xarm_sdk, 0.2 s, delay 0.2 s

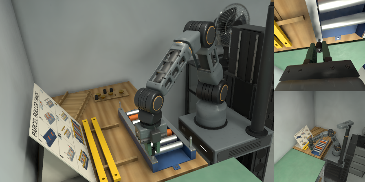R 453 203 92, 0 0 -100, -100 0 0, 18. Base. Camera 691 813 616, -28 -86 -42, -94 34 -8
arm.set_servo_cartesian([453.2, 203.3, 91.9, 179.8, 0.2, -89.9])
arm.set_gripper_position(167)
base.move(0.0, 0.0, 0.0)

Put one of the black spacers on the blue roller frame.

arm.set_servo_cartesian([453.2, 203.5, 69.4, 179.9, 0.2, -89.9])
arm.set_gripper_position(0)
